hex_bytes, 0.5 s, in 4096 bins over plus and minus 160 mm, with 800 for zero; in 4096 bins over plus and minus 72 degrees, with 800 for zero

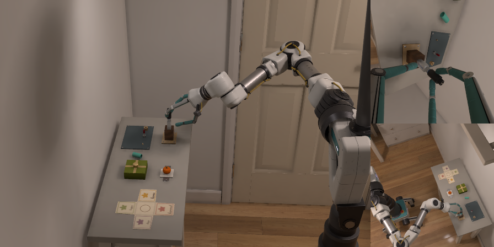R -62 1179 1827, -67 68 31, -59 -74 33, 41, tips 0 -47 200, 14 8 200, -15 9 200. Base. Camera 1301, 0 56 83, 100 0 0

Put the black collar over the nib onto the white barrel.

7F77C183C800800800DA9800800800800800800800800800800800800
